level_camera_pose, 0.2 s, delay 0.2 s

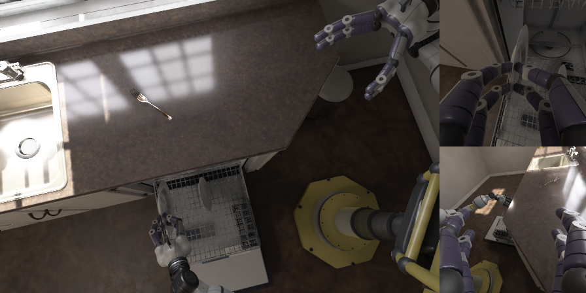R 392 759 429, -75 40 -53, -50 18 84, 202, tips 29 -117 235, 29 116 235, -29 116 235, -29 -116 235. L -263 1331 -73, -39 65 66, 90 12 42, 0, tips 29 14 233, 29 -9 233, -29 -11 234, -29 12 234. Camera 1892, 0 98 22, 100 0 0
R598690357425540447450518584202t500500500i500500500m500500500r500500500 L434833232461565566590512542000t500500500i500500500m500500500r500500500

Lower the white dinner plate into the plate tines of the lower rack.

L434845236459563565589513544000t500479489i500527485m500534481r500467483
